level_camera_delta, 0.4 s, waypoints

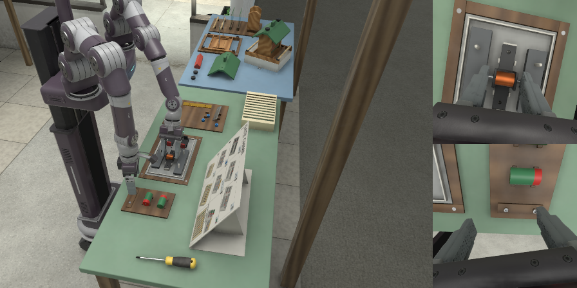R -268 997 896, 0 100 0, 6 0 -100, 94. L -150 1025 1083, -6 92 -39, -99 0 17, 48. Base. Camera 1074, 3 66 75, 100 -5 0

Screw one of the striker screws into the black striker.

R500500500500500500460 L499499500499500501500 B500499500
